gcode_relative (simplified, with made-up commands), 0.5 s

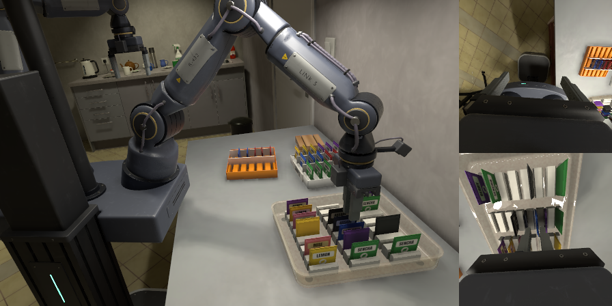R -78 -665 104, 0 0 -100, -98 -21 0, 18. L 377 -1 381, 0 0 -100, 0 -100 0, 110. Base. Camera -605 -508 500, 89 17 -41, 13 -99 -11

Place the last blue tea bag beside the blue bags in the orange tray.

T1 G91 G1 X-0.9 Y0.2 Z-18.1
T2 G91 G1 X0.1 Y0.3 Z0.0
